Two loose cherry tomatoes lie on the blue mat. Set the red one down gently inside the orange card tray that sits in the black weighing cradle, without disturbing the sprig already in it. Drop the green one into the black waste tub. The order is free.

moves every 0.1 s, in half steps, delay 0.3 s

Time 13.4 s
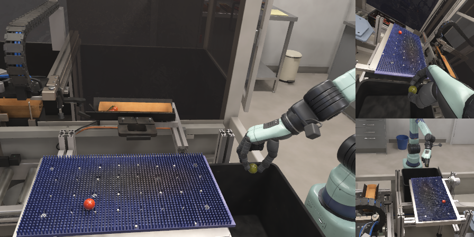C529 R565622413497600496403498526018t516530624i523562625m506564625r490543558l478541552e672534453

R517600501
R513580501
R509556499
R504530500
hold
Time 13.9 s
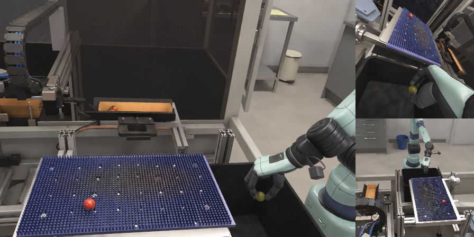C529 R572646414500600500403500523018t516530624i523562625m506564625r490543558l478541552e661533449

hold
Rt499506499i500498500
hold
Rt499505499m500496499
Rt500502500i500500499m500499500
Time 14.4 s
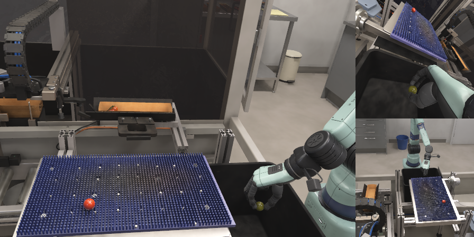C529 R573651414500600500403500523018t516530624i523562625m506564625r490543558l478541552e658533447

R500498500t501499500i500502500m500501500
Rt501497500i500504500m500503500
Rt500495499i500505500m500505499
R500498500t500495500i500506501m500505500r500498503l500500502
Ri500505500r500499504l501498505
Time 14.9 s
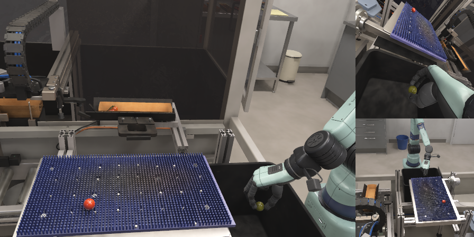C529 R573651414500600500403500523021t516528625i523563625m506565626r490543558l478541552e658533448

Rt500498500i500503500r500500504
Rr500500504l500500503
Rr500500502l500500502
R498490499t500493500i500507500m500507500r500500502l500500502
R494468500r500500502
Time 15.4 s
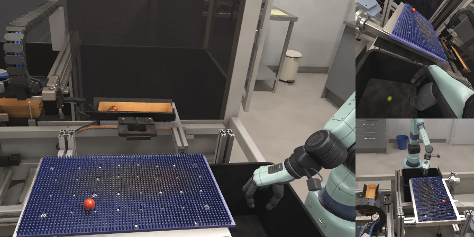C529 R573650414500600500403500523032t515523624i523570625m506571625r490541562l479540557e658533448

R488436497497500501500
R480404496495500502500r500499501l501499501
R470384494493500501500
R454374490490498503500
R437376485488498502500
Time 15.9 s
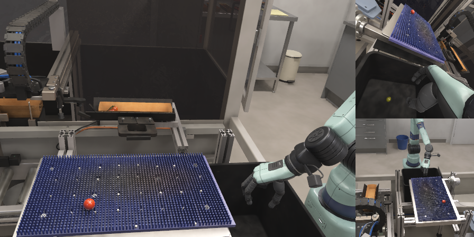C529 R571644413500600500403500523046t515516624i524577625m506577625r490541565l478540559e665533450

R417388481488498502500
R397406477488500502500
R381428473488500502500
R370450470486500503500
R362470467485498505500
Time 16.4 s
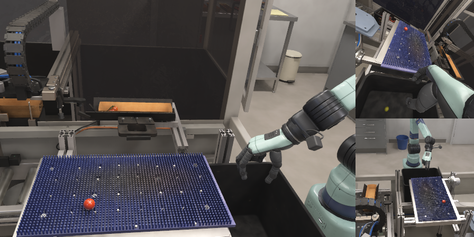C529 R560620411498600492403500522046t515516624i524577625m506578625r490540566l479539560e667533451

R358486468485498505500
R358494468485498505500
R358500468485500505500
R358500468487500505500
R357502465488500504500
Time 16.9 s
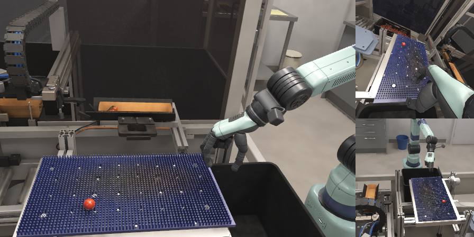C529 R535611405497599484402501522046t515516624i524577625m506578625r490540566l479539560e650533445

R356502467488500504500
R357504465488500504500
R357506465490500504500
R358508466492500503500
R363512465
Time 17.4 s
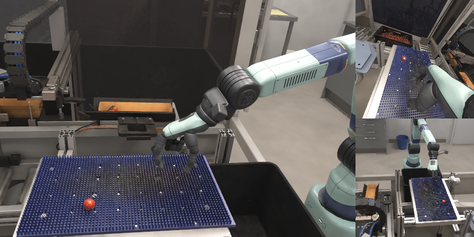C529 R503611397495597474402501521046t515516624i524577625m506578625r490540566l479539560e618541438

R373514467
R388518472
R408522477
R430522482
R451520487
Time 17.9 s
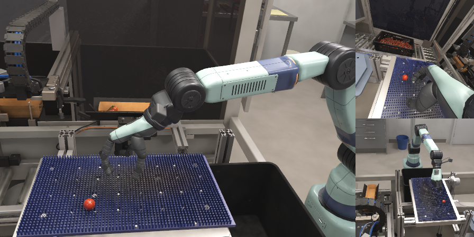C529 R474613390494595470402501521046t515516624i524577625m506578625r490540566l479539560e593559432

R473512493
hold
hold
hold
hold
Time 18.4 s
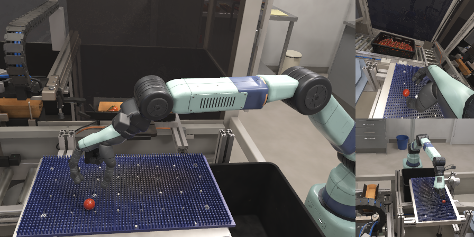C529 R462617387494595470402500521046t515516624i524577625m506578625r490540566l479539560e584570429

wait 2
R499514497
R499530493
R499548491
R499554491t500504500i500496500m500496500
R499550491t500505500i500498500m500498499l500500499
R499544493i500496500m500496500l500501500
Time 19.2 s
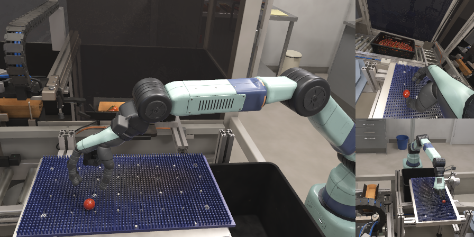C529 R462618387494595470402500521046t515516624i524577625m506578625r490540566l479539560e584570429

R499534493t500504500i500496500m500495500
R500526496t499509500i500490500m500490500
R500518496t500502500i500499500m500499500
Rt500507499i500498500m500498499r500500498l500500498
Rt500504500i500496500m500495500r500500501l500499500
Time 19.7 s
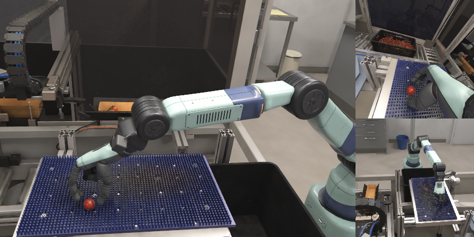C529 R461628385494595470402500521034t515522624i524571625m506571625r490540566l479539560e583571428

R500500500t500503500i500496500m500496500r500500501
Rt500502500i500496500m500496500
Ri500500499m500500499
Rt500504499i500499499m500499499r500500497l501501498
Rt500503499
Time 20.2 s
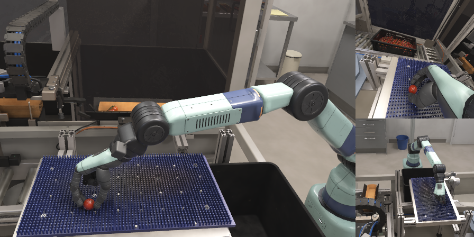C529 R461630385494595470402500521022t515528624i524565625m506566625r490540566l478539560e583572427

R499490502t500503499i500499500m500498500r500500497l501500497
R500472504t500503499r500500497l500500498
R503446514l500500498
R506422528i500498500r500501498l500501498
R508414553t500503500
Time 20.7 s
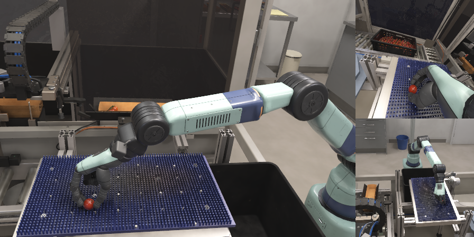C529 R461630385494595470402500521021t515530624i524564625m506566625r490540563l479539557e583572427

R512418583500498500500m500497499r500501498l500501499
R515436612503496499500t500504499
R517458628506492500500t500505499m500497499l500500499
R517476637509490499500i499498500
R518488639509490499500e524470579
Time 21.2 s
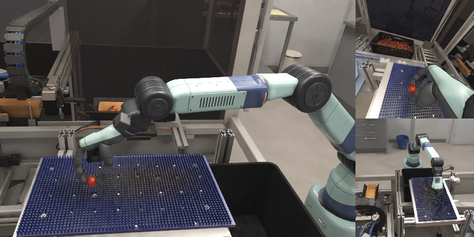C529 R463614394494595470402500521020t515530624i524564625m506565625r490541560l478540554e587565434

R518496641512490498500t500505499r500501499e522476578
R518498641512488498500i500497499m500496499
R517500639512486498500
R518500639512486498500t500506499l501501499
R518498639513486501500
